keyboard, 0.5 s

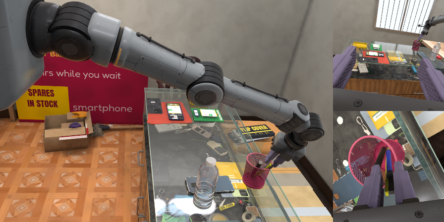R 431 640 822, -18 92 34, 93 28 -24, 20. L -602 395 1294, 100 0 -5, -5 0 -100, 94. Base. Camera 1723, 5 50 87, 100 -9 0

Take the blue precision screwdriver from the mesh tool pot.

R> a2 f6 w2
